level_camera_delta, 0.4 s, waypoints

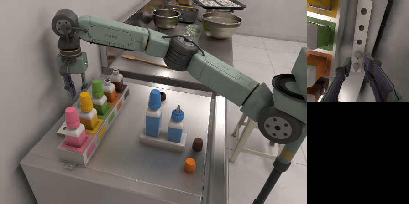R -245 464 679, 0 100 0, -100 0 3, 30. Base. Camera 538, 3 58 81, 100 -5 0

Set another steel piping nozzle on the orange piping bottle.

R501538499500500500500 B500500500
